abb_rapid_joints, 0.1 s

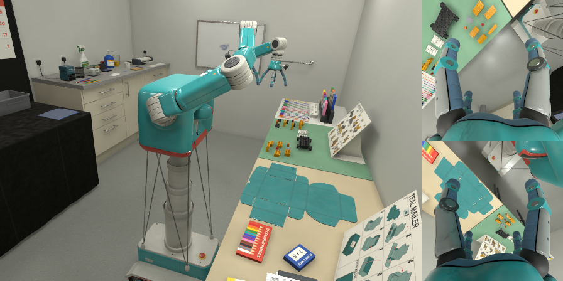R joints 120 19 -47 81 117 -115 11, 289 43 1267, -1 0 -100, 0 100 0, 126, tips 0 -73 123, 72 0 123, 0 72 123, -72 0 123. L joints 93 91 -60 95 -69 114 -59, 398 441 1197, 0 0 -100, 0 -100 0, 126, tips 0 73 123, 73 0 123, 0 -73 123, -73 0 123. Torso joints 446. Base. Camera 500 -1151 1511, -25 88 -41, 95 30 5
T_ROB_R: MoveAbsJ [119.7,19.1,-47.4,81.3,116.6,-115.3,10.7], vmax, fine, tool0;
T_ROB_R: g_MoveTo 126.1;
T_ROB_R: Set_thumb [0.0,-72.6,123.2];
T_ROB_R: Set_index [72.4,0.0,123.3];
T_ROB_R: Set_middle [0.0,72.4,123.3];
T_ROB_R: Set_ring [-72.4,0.0,123.3];
T_ROB_L: MoveAbsJ [93.3,91.0,-60.5,94.8,-69.0,113.7,-59.4], vmax, fine, tool0;
T_ROB_L: g_MoveTo 126.1;
T_ROB_L: Set_thumb [0.0,72.7,123.1];
T_ROB_L: Set_index [72.8,0.0,123.1];
T_ROB_L: Set_middle [0.0,-72.8,123.1];
T_ROB_L: Set_ring [-72.8,0.0,123.1];
Set_torso [445.6];
Set_base [0.0,0.0,0.0];

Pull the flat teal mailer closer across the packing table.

T_ROB_R: MoveAbsJ [119.7,19.1,-47.4,81.3,116.6,-115.4,10.8], vmax, fine, tool0;
T_ROB_L: MoveAbsJ [93.3,91.2,-60.4,95.0,-68.9,113.6,-59.4], vmax, fine, tool0;
Set_base [-0.2,1.3,-1.3];
